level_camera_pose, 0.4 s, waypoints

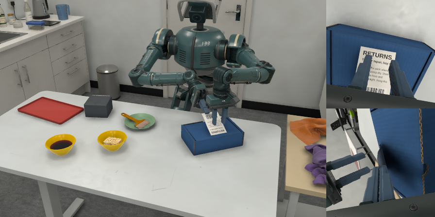R 181 682 1272, 28 45 -85, -14 89 43, 0. L 223 677 1181, -1 100 0, -96 -1 -29, 30. Base. Camera 811, -1 46 89, 100 2 0
R545670568528545415486589543000 L556669545499600500404499471030 B500500500

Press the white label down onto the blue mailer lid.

R545679570528547416486588545000 L555681547499600500405499469030
